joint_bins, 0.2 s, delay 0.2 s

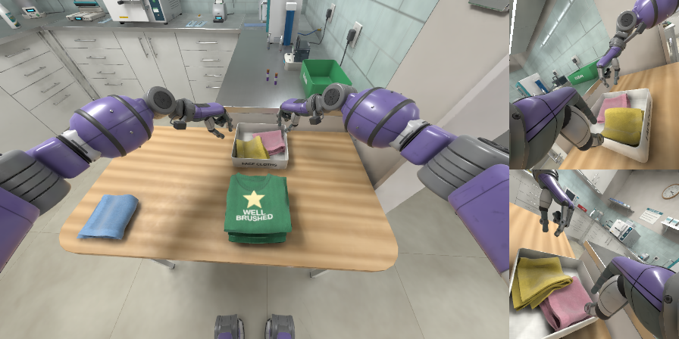R joints 92 33 -71 65 90 -39 -26, 681 -109 913, 17 17 -97, 69 69 24, 10, tips 15 29 124, 15 65 126, 7 43 74, -10 40 66. L joints 88 39 -66 74 100 -42 -31, 633 100 926, 10 -31 -94, -63 72 -30, 11, tips 15 -28 124, 15 -65 126, 6 -43 74, -10 -40 66. Torso joints 435. Base. Head 0 52. Camera 160 0 1312, 62 0 -78, 0 -100 0

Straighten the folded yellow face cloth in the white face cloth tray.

128 128 128 128 128 128 128 27 128 128 128 128 128 128 128 128 128 128 128 128 140 112 119 112 123 107 139 43 128 130 128 128 127 128 128 128 128 128 128 128 128 128 128 128 128 128
